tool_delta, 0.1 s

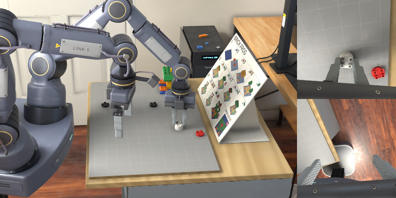R -64 743 1193, 0 100 0, -17 0 -99, 110. L 123 988 1592, 0 100 0, 99 0 -14, 25. Base. Camera 1031, 0 49 87, 100 -1 0

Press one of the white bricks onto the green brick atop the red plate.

R500500500 L500500499500500500475 B500500500
